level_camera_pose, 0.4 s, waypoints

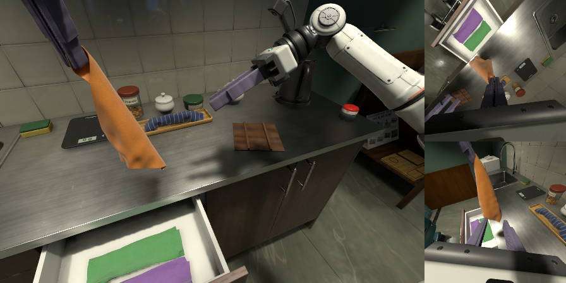R 9 197 400, -82 55 -16, 0 27 96, 44. L -214 80 315, -10 94 33, -96 -18 22, 2. Base. Head -22 38. Camera 1365, 0 62 79, 100 0 0
R502549350418555484500527596044 L446520329490594533404482522002 B500500500 E500500

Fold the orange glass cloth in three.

R500562346408535484488513598044 L445520329489595530403483518004 E501500
